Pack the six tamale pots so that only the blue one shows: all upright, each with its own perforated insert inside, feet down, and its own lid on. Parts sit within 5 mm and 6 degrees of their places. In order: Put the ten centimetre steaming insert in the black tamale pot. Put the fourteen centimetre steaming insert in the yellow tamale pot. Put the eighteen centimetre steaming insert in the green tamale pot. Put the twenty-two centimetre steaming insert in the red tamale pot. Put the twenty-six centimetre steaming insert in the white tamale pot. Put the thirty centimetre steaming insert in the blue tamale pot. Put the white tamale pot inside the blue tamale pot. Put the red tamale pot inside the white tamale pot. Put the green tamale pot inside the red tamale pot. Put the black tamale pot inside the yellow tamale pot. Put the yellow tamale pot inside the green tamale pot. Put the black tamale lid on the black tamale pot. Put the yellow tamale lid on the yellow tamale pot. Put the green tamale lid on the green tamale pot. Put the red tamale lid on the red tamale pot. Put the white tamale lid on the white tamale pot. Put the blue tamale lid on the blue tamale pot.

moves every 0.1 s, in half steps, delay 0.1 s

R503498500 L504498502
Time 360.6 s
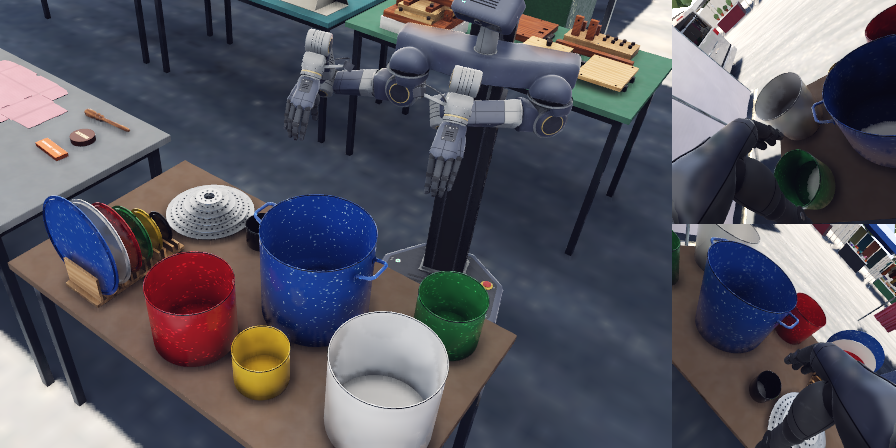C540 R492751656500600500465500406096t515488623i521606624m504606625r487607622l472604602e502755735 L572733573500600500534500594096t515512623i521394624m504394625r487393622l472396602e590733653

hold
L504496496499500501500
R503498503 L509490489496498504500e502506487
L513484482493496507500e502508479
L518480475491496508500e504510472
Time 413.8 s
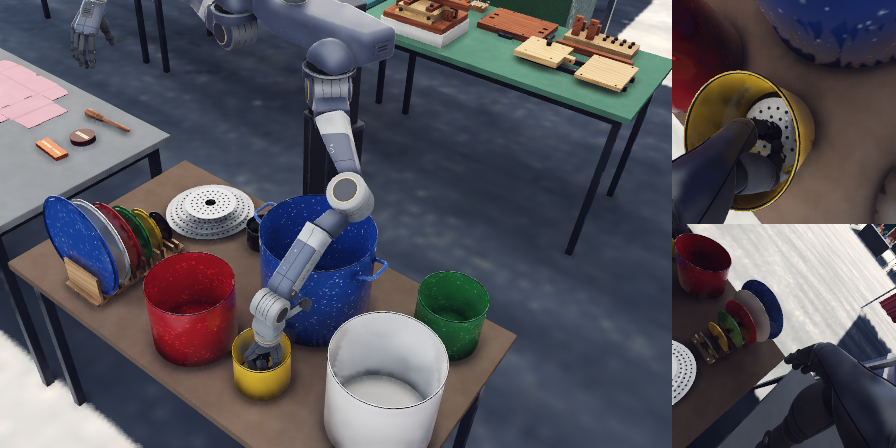C540 R346710674504599514472514405096t515488623i521606624m504606625r487607622l472604602e394686746 L480826489531583453554444437025t523424600i521379617m502389626r490462559l479463554e519724538

hold
Li499500500
Li499502501
Li499502501
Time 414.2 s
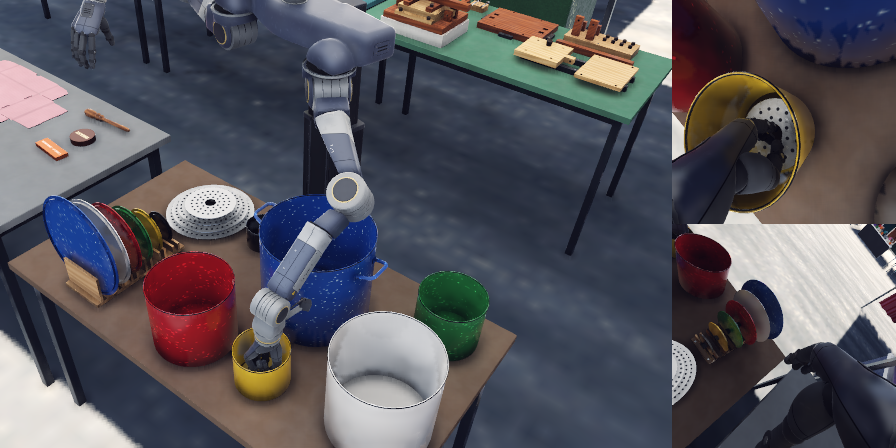C540 R346710674504599514472514405096t515488623i521606624m504606625r487607622l472604602e394686746 L481826489531583453554444437024t523424600i521380617m502390625r490462559l479463554e519724538

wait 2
Li502502501m498493499
Li502501500m498490497
Li502499500m500489497
Li501499500m502496499
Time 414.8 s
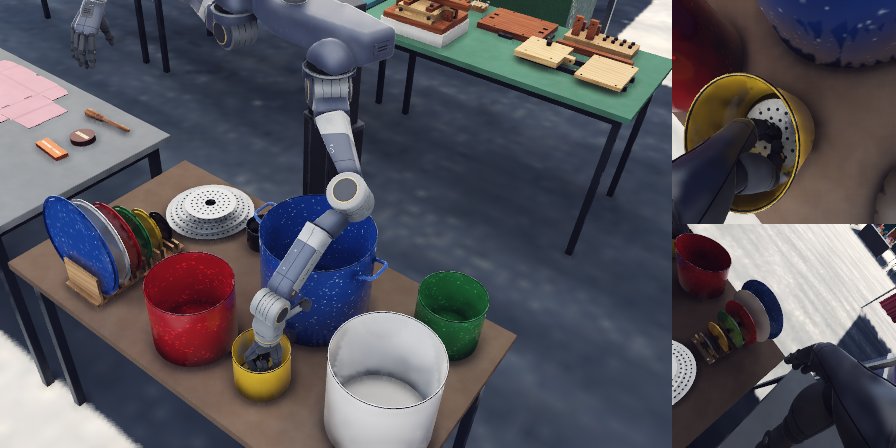C540 R346710674504599514472514405096t515488623i521606624m504606625r487607622l472604602e394686746 L481826488531583453554444437025t523424600i522383619m500385625r490462559l479463554e519724538

Lm503500500
Li501500500
Li500499500
hold
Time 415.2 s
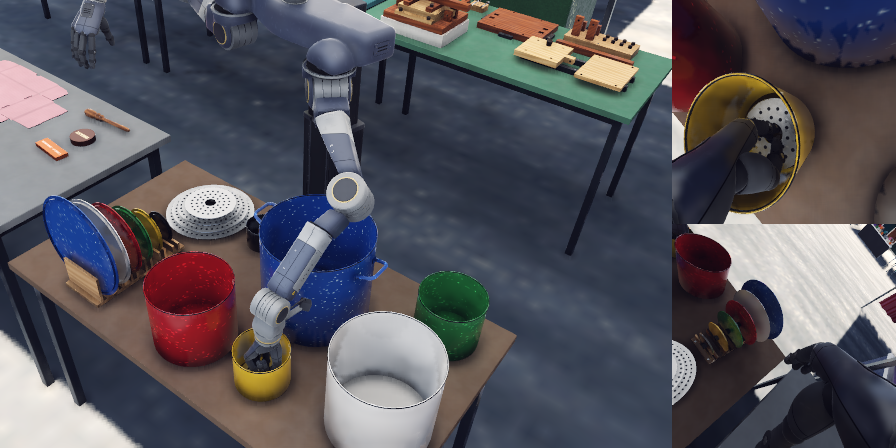C540 R346710674504599514472514405096t515488623i521606624m504606625r487607622l472604602e394686746 L481826488531583453554444437028t523424600i523382619m503381623r490462559l479463554e519724538

hold
L504500502
L506498503
L503498506
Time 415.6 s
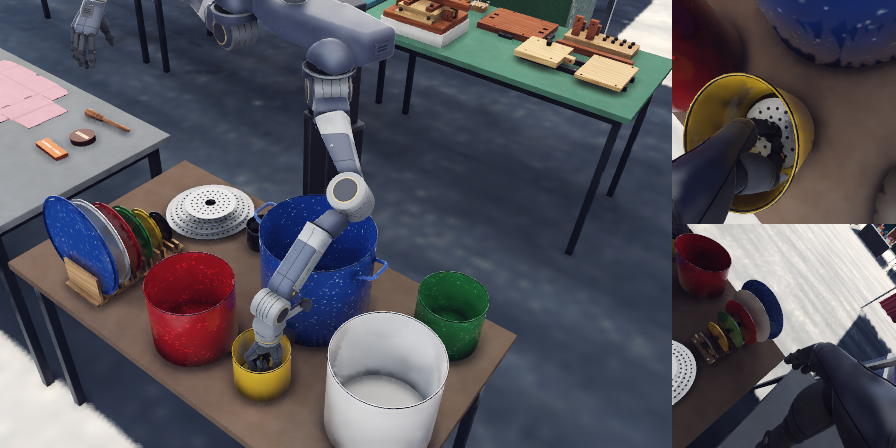C540 R346710674504599514472514405096t515488623i521606624m504606625r487607622l472604602e394686746 L481826489531583453554444437028t523424600i523381618m503381623r490462559l479463554e520724538

L497498506
L494500505
L494500505
hold
